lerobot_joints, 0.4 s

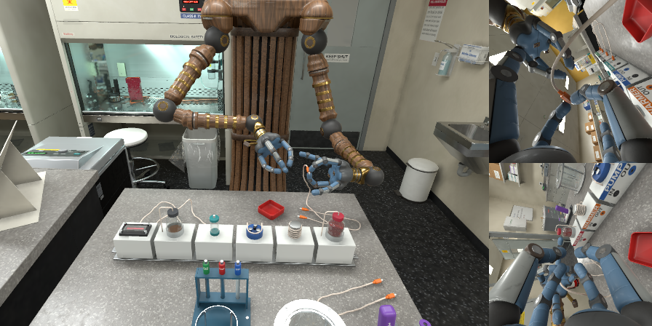R joints 44 54 -125 125 -28 -66 -61, 592 76 235, 83 44 -35, -52 37 -77, 30, tips 0 -25 179, 25 0 179, 0 25 179, -25 0 179. L joints 60 18 -50 78 110 -95 -79, 624 175 230, 11 -99 11, -19 -13 -97, 7, tips 0 13 162, 116 0 177, 0 -13 162, -115 0 177. Torso joints 491. Base. Camera 1657 -65 812, -88 -2 -47, -3 100 2
{"right_j1.pos": 44.3, "right_j2.pos": 54.0, "right_j3.pos": -125.2, "right_j4.pos": 124.7, "right_j5.pos": -27.6, "right_j6.pos": -66.1, "right_j7.pos": -61.4, "right_grip.pos": 15, "right_thumb_x.pos": 0.0, "right_thumb_y.pos": -24.9, "right_thumb_z.pos": 178.9, "right_index_x.pos": 24.7, "right_index_y.pos": -0.2, "right_index_z.pos": 178.8, "right_middle_x.pos": 0.2, "right_middle_y.pos": 24.6, "right_middle_z.pos": 179.0, "right_ring_x.pos": -24.9, "right_ring_y.pos": 0.2, "right_ring_z.pos": 179.0, "left_j1.pos": 60.1, "left_j2.pos": 17.6, "left_j3.pos": -50.5, "left_j4.pos": 77.5, "left_j5.pos": 109.6, "left_j6.pos": -95.1, "left_j7.pos": -78.9, "left_grip.pos": 3, "left_thumb_x.pos": 0.0, "left_thumb_y.pos": 13.4, "left_thumb_z.pos": 162.0, "left_index_x.pos": 116.0, "left_index_y.pos": 0.0, "left_index_z.pos": 176.6, "left_middle_x.pos": 0.0, "left_middle_y.pos": -13.0, "left_middle_z.pos": 161.9, "left_ring_x.pos": -115.5, "left_ring_y.pos": 0.0, "left_ring_z.pos": 176.7, "t1.pos": 491.0, "forward.pos": 0.0, "left.pos": 0.0, "turn_left.pos": 0.0}

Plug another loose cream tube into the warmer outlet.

{"right_j1.pos": 44.0, "right_j2.pos": 54.3, "right_j3.pos": -124.6, "right_j4.pos": 123.0, "right_j5.pos": -30.1, "right_j6.pos": -53.3, "right_j7.pos": -55.6, "right_grip.pos": 15, "right_thumb_x.pos": 0.0, "right_thumb_y.pos": -25.1, "right_thumb_z.pos": 179.2, "right_index_x.pos": 24.6, "right_index_y.pos": 0.0, "right_index_z.pos": 178.9, "right_middle_x.pos": 0.4, "right_middle_y.pos": 25.0, "right_middle_z.pos": 179.2, "right_ring_x.pos": -25.4, "right_ring_y.pos": -0.3, "right_ring_z.pos": 179.3, "left_j1.pos": 60.1, "left_j2.pos": 17.6, "left_j3.pos": -50.5, "left_j4.pos": 77.5, "left_j5.pos": 109.6, "left_j6.pos": -95.1, "left_j7.pos": -78.9, "left_grip.pos": 0, "left_thumb_x.pos": 0.0, "left_thumb_y.pos": 4.4, "left_thumb_z.pos": 155.0, "left_index_x.pos": 115.9, "left_index_y.pos": 0.0, "left_index_z.pos": 176.7, "left_middle_x.pos": -0.1, "left_middle_y.pos": -1.9, "left_middle_z.pos": 153.0, "left_ring_x.pos": -115.1, "left_ring_y.pos": 0.0, "left_ring_z.pos": 176.8, "t1.pos": 491.0, "forward.pos": 0.0, "left.pos": 0.0, "turn_left.pos": 0.0}
